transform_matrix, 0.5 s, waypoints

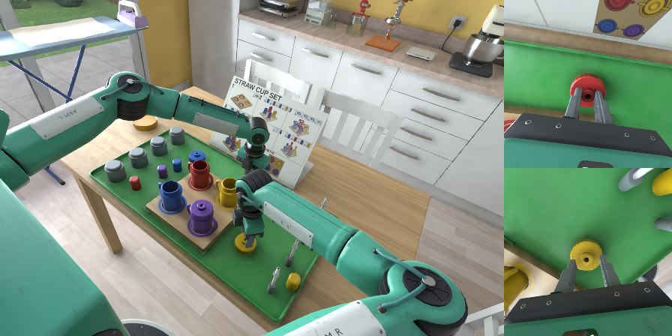R 512 -110 57, 0 0 -100, -64 -77 0, 40. L 724 34 39, 0 -1 -100, 0 -100 1, 22. Base. Camera 131 -329 721, 63 39 -67, 60 -80 10
right matrix: 0.772 -0.635 -0.001 0.512 -0.635 -0.772 -0.001 -0.110 0.000 0.002 -1.000 0.057; gripper: 0.040
left matrix: 1.000 -0.003 -0.004 0.724 -0.003 -1.000 -0.010 0.034 -0.003 0.010 -1.000 0.039; gripper: 0.022
base: 0.000 0.000 0.000

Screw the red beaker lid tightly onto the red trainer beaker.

right matrix: 0.773 -0.634 0.002 0.513 -0.634 -0.773 -0.004 -0.110 0.004 0.001 -1.000 0.057
left matrix: 0.783 0.622 -0.002 0.681 0.622 -0.783 -0.004 0.077 -0.004 0.002 -1.000 0.113; gripper: 0.000
